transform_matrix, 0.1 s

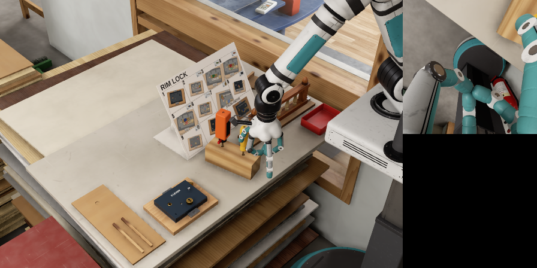R 293 346 206, 0 -1 -100, -34 -94 1, 3, tips 0 -8 132, 89 -29 145, 7 8 132, -6 7 132, -89 -29 145. Base. Camera -427 1341 1303, 54 -54 -64, -71 -71 0
matrix: 0.939 -0.343 0.004 0.293 -0.343 -0.939 -0.012 0.346 0.008 0.010 -1.000 0.206; gripper: 0.003; thumb: 0.000 -0.008 0.132; index: 0.089 -0.029 0.145; middle: 0.007 0.008 0.132; ring: -0.006 0.007 0.132; little: -0.089 -0.029 0.145
base: 0.000 0.000 0.000

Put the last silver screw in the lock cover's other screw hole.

matrix: 0.966 -0.260 0.004 0.308 -0.260 -0.966 0.000 0.408 0.004 -0.001 -1.000 0.194; gripper: 0.000; thumb: 0.000 -0.007 0.131; middle: 0.004 0.006 0.130; ring: -0.003 0.005 0.130; little: -0.090 -0.029 0.145
